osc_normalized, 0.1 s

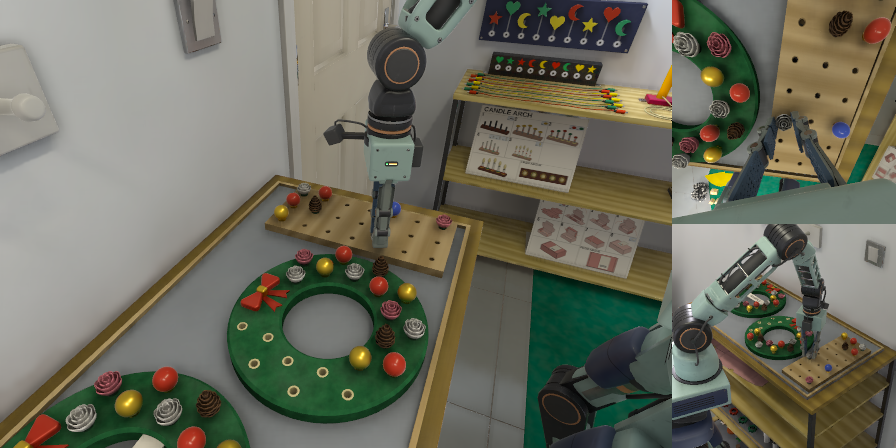R 474 130 58, 0 0 -100, 68 -73 0, 26. Base. Camera 173 592 471, 53 -61 -59, -75 -66 1

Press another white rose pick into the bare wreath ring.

[-0.009, 0.016, 0.085, 0.000, 0.000, 0.021, 0.76, 0.000, 0.000, 0.000]
